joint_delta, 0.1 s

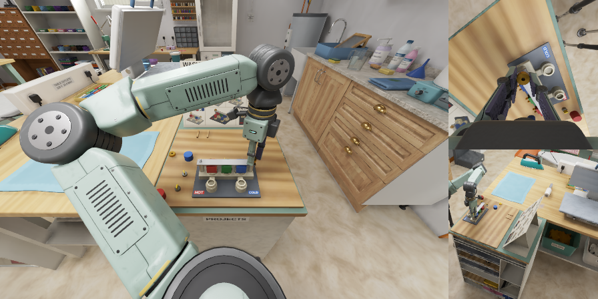R joints -55 113 62 121 55 99 -136, 556 -88 109, 1 0 -100, -87 49 -1, 23. Torso joints 559. Base. Head 0 43. Camera 239 0 434, 73 0 -68, 0 -100 0

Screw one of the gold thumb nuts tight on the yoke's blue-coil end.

R535442475499528556758477 B500500500 E500500
